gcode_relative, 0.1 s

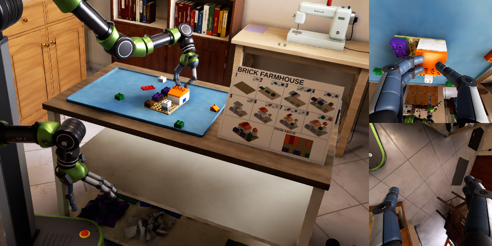R 307 -227 2, 52 -2 -86, 86 -3 52, 126, tips 0 -75 146, 12 74 147, -12 74 147. L 533 531 83, -19 -33 -92, 90 -44 -3, 22, tips 0 18 144, 12 -21 146, -12 -20 146. Base. Camera 586 -1149 817, -2 87 -49, 100 6 7

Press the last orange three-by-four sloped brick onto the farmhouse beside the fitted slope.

T1 G91 G1 X-0.3 Y-0.5 Z0.0
T2 G91 G1 X-0.4 Y-0.2 Z-4.6 A0.0 B0.0 C0.0 S27.4
T2 M100 (thumb) 0.0 1.6 0.6
